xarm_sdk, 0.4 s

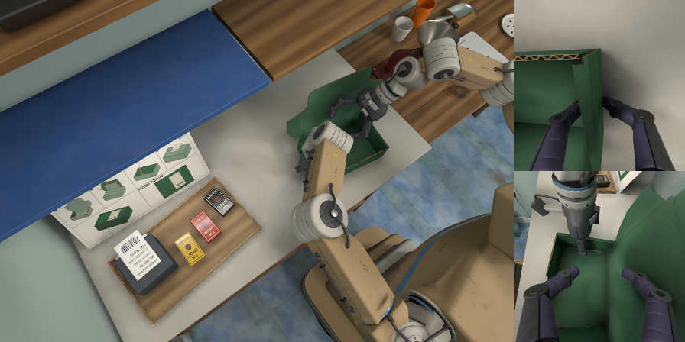R 516 -5 997, 19 57 -80, 98 -11 15, 64, tips 0 -38 146, 0 42 147. L 503 97 867, 10 -15 -98, 15 98 -13, 3, tips 0 10 144, 0 -9 145. Base. Camera 249 485 1874, 31 -22 -93, -57 -82 0
right.set_servo_cartesian([515.8, -4.5, 996.6, 169.5, -35.8, 89.7])
right.set_gripper_position(430)
right.move_thumb(0.0, -38.5, 146.0)
right.move_index(0.0, 41.9, 146.9)
left.set_servo_cartesian([502.5, 96.5, 867.1, -172.3, 6.9, 172.2])
left.set_gripper_position(19)
left.move_thumb(0.0, 10.0, 143.9)
left.move_index(0.0, -9.4, 144.6)
base.move(0.0, 0.0, 0.0)

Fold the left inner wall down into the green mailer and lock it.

right.set_servo_cartesian([517.3, -52.7, 1004.9, 155.0, -16.9, 116.2])
right.set_gripper_position(475)
right.move_thumb(0.0, -43.7, 146.1)
right.move_index(0.0, 43.7, 146.1)
left.set_servo_cartesian([534.1, 125.6, 867.1, -171.7, 7.6, 169.2])
left.set_gripper_position(0)
left.move_thumb(0.0, -11.9, 132.3)
left.move_index(0.0, 22.2, 124.9)
base.move(0.1, 0.0, 0.0)
